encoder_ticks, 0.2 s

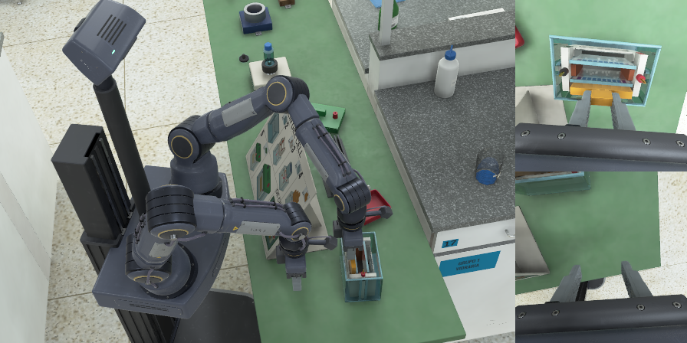R joints -11 25 6 110 -26 55 22, 411 -138 171, 0 1 -100, 21 -98 -1, 57. L joints -13 58 26 71 -42 71 -118, 534 -21 139, 0 0 -100, 21 -98 0, 27. Torso joints 576. Base. Camera 599 -989 1537, -19 64 -74, 98 20 -8
1921,2328,2114,3299,1747,2669,2295,57,1904,2710,2341,2861,1569,2851,702,27,576,0,0,2048

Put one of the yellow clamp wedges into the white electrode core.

1921,2329,2114,3297,1747,2670,2294,57,1912,2734,2329,2876,1556,2813,710,21,576,0,0,2048
